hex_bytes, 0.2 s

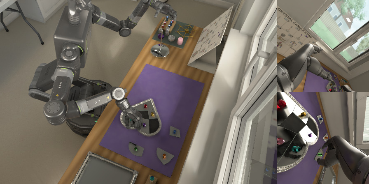R -19 1113 532, -11 86 -51, 98 0 -22, 25, tips 15 19 124, 15 75 125, 6 43 73, -10 39 64, -22 40 59. L 170 862 1161, -5 5 -100, -100 5 5, 96, tips 15 12 123, 21 -106 124, 4 -106 125, -13 -107 122, -28 -104 102. Base. Camera 1193, 1 82 57, 100 -1 0

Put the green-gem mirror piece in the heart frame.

6748CD8F08A5828928BD8800800800800800800800800800800800800800800800800800800800800800000800800800800800800800800800800800800800800800800800800
